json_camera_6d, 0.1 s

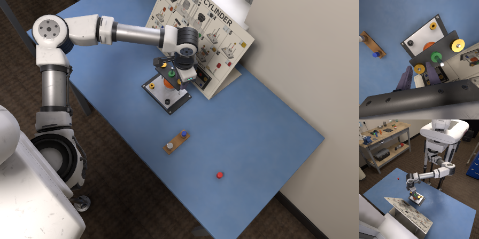R 5 -137 1031, -7 38 92, -37 -87 33, 35. Base. Camera 1021, 8 -38 -92
{"arm": {"position": [0.005, -0.137, 1.031], "rotation": [-0.927, 0.315, -0.204, -0.368, -0.868, 0.334], "gripper": 0.035}, "base": [0.000, 0.000, 0.000]}

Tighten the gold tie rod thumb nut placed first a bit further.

{"arm": {"position": [0.005, -0.136, 1.033], "rotation": [-0.928, 0.314, -0.200, -0.366, -0.868, 0.335], "gripper": 0.000}, "base": [0.000, 0.000, 0.000]}
